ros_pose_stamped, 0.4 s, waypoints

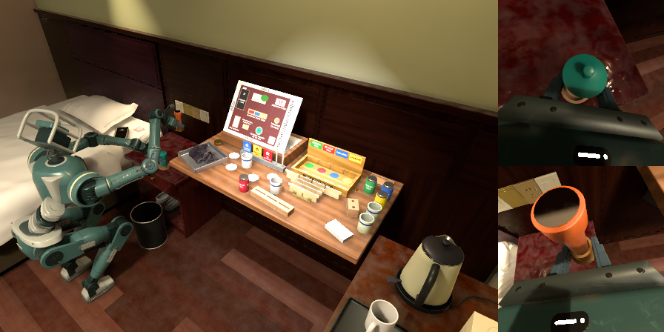R 682 -216 326, 77 -1 -64, -1 -100 0, 38. L 622 -72 55, 61 -37 -70, -51 -86 0, 54. Base. Camera -466 -1599 1239, 66 49 -57, 60 -80 0
right_pose: {position: {x: 0.6820, y: -0.2165, z: 0.3258}, orientation: {x: 0.905, y: -0.004, z: 0.425, w: 0.003}}
right_gripper: {position: 0.0376}
left_pose: {position: {x: 0.6220, y: -0.0718, z: 0.0551}, orientation: {x: 0.888, y: -0.246, z: 0.374, w: 0.104}}
left_gripper: {position: 0.0541}
base: {forward: 0.0000, left: 0.0000, turn_left: 0.000}

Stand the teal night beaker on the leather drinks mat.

right_pose: {position: {x: 0.6815, y: -0.2164, z: 0.3270}, orientation: {x: 0.905, y: -0.004, z: 0.426, w: 0.003}}
right_gripper: {position: 0.0015}
left_pose: {position: {x: 0.6218, y: -0.0714, z: 0.0416}, orientation: {x: 0.888, y: -0.246, z: 0.374, w: 0.103}}
left_gripper: {position: 0.0474}
base: {forward: 0.0000, left: -0.0001, turn_left: 0.000}
